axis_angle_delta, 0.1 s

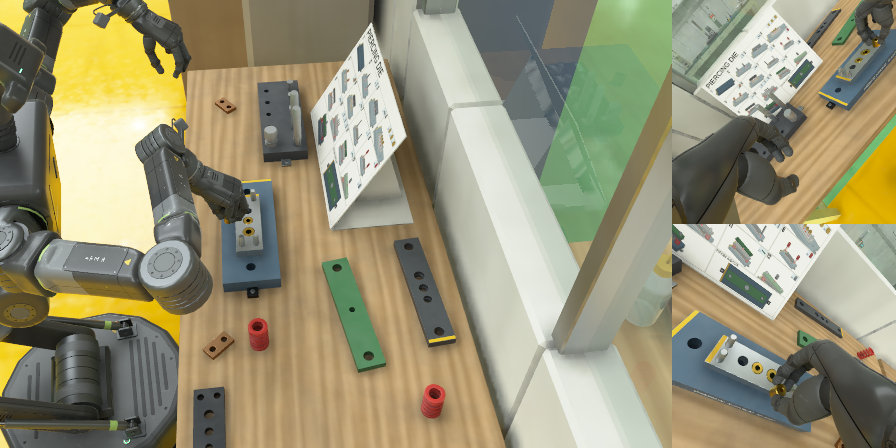R 436 -100 105, 0 0 -100, 97 -26 0, 9, tips 15 34 124, 24 58 126, 6 58 125, -10 42 56, -22 42 51. L 371 273 222, 0 0 -100, -90 43 0, 23, tips 15 -28 125, 24 -66 125, 7 -66 125, -10 -40 66, -21 -39 59. Base. Camera 384 -1108 1163, 19 65 -74, 97 -26 1

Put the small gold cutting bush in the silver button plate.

right position: 3.1 3.8 -1.3; rotation: 0.89 -0.20 0.42 0.4; gripper: 0.0; thumb: 0.1 1.5 -0.5; index: -0.2 -0.7 -0.3; middle: 0.0 -0.7 -0.3; ring: 0.0 0.0 0.0; little: 0.0 0.0 0.1
left position: 0.0 0.0 0.0; gripper: 2.4; thumb: 0.0 -0.1 0.0; index: 0.0 -0.1 0.0; middle: 0.0 -0.1 0.0; ring: 0.0 0.0 0.0; little: 0.0 0.0 0.0
